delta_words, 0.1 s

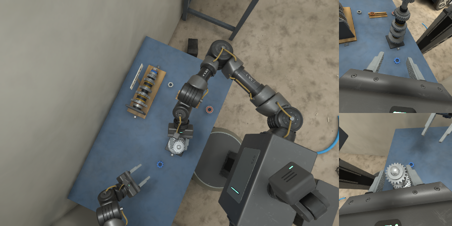R 44 971 -52, -5 64 -76, -100 0 7, 57. L -131 1023 -181, 62 64 45, 59 0 -81, 62. Camera 1231, 0 99 11, 100 0 0

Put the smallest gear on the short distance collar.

R down 23 tipaway 0 close 15 L right 0 tipaway 0
